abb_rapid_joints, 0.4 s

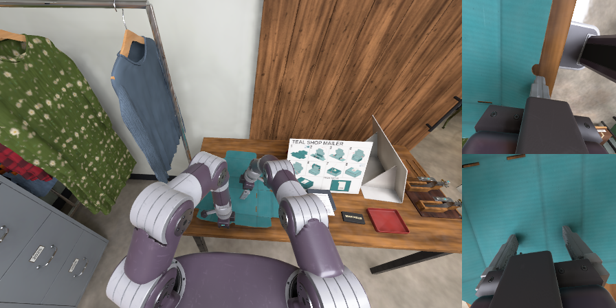R joints -12 81 14 49 26 36 -99, 551 -24 18, 0 26 -97, 100 0 0, 93. L joints -23 43 53 78 34 9 -103, 339 51 25, -8 -7 -99, -100 3 7, 0. Torso joints 829. Base. Camera 20 6 903, 67 5 -74, 7 -100 0
T_ROB_R: MoveAbsJ [-12.3,80.6,13.7,49.2,25.6,35.8,-98.5], vmax, fine, tool0;
T_ROB_R: g_MoveTo 93.1;
T_ROB_L: MoveAbsJ [-22.7,43.3,53.5,78.3,34.3,9.1,-103.2], vmax, fine, tool0;
T_ROB_L: g_MoveTo 0.0;
Set_torso [828.7];
Set_base [0.0,0.0,0.0];

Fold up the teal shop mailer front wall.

T_ROB_R: MoveAbsJ [-12.5,81.0,14.3,49.2,26.5,34.6,-99.5], vmax, fine, tool0;
T_ROB_R: g_MoveTo 94.0;
T_ROB_L: MoveAbsJ [-21.3,43.3,43.4,84.8,25.3,11.7,-95.2], vmax, fine, tool0;
T_ROB_L: g_MoveTo 0.3;
Set_base [0.1,0.0,0.0];
